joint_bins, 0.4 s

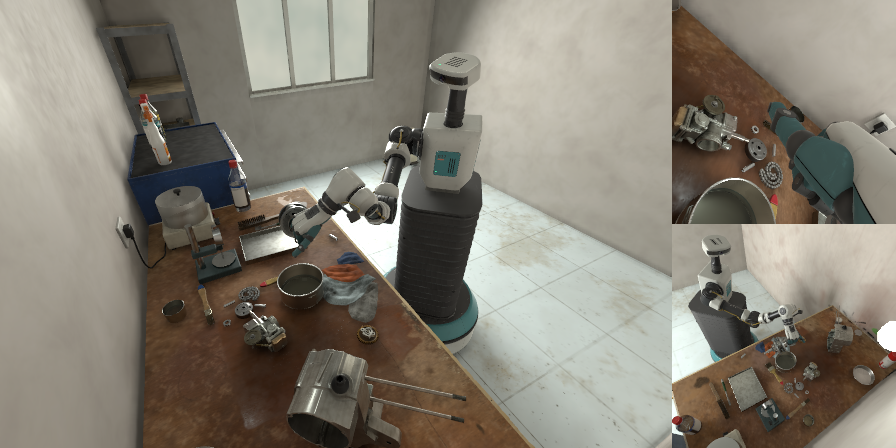R joints 71 1 69 -36 -100 30, 667 -347 221, -2 -17 -99, 65 -75 12, 0, tips 66 95 80, 23 47 58, 5 46 56, -12 46 59, -25 45 79. Torso joints 206. Camera 1298 -12 786, -77 -29 -56, -33 94 -4

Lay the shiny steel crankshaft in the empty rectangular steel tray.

121 153 118 128 110 167 0 128 128 128 128 128 128 128 128 128 128 128 128 128 128 128 128
